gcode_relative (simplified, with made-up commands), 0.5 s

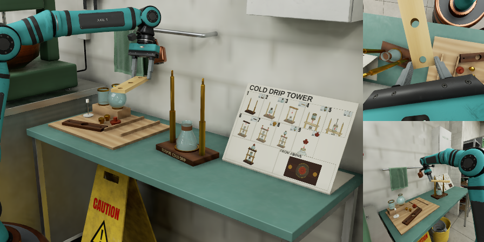R 682 -127 1057, -27 -19 -94, -57 82 0, 53. Camera -262 -1679 1466, 56 77 -31, 81 -59 0

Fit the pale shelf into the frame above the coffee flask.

G91 G1 X38.1 Y-59.1 Z42.8 A-0.2 B-0.3 C38.8 S43.5
